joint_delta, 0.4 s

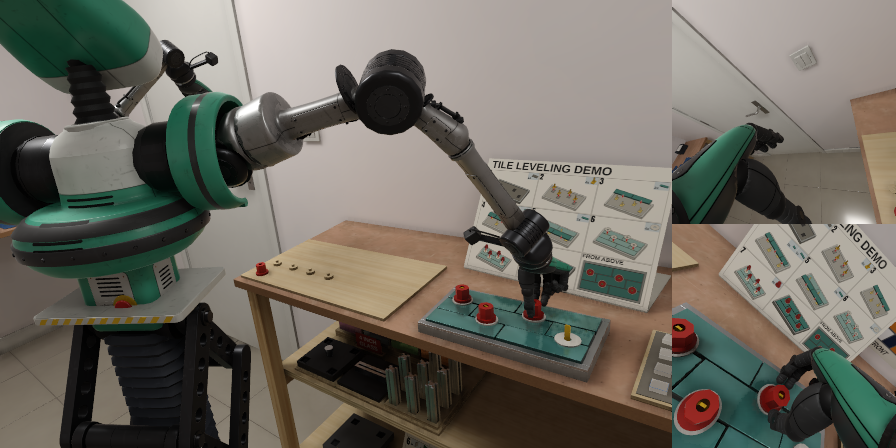R joints 30 111 -101 80 49 20 68, 148 -735 911, 0 0 -100, 87 -49 1, 35, tips 15 22 124, 23 71 125, 6 72 125, -10 41 66, -22 39 59. L joints 85 19 -49 87 47 -107 47, 548 61 1294, 0 0 -100, -100 0 0, 96, tips 15 12 123, 21 -106 124, 4 -106 125, -13 -107 122, -28 -104 102. Torso joints 374. Base. Camera -705 -555 1412, 92 21 -33, 18 -97 -13

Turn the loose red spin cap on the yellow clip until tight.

R440413510309344775457490t500506500i500494500m500494500r500500500l500500500 L500501500501500500500500 B500500500
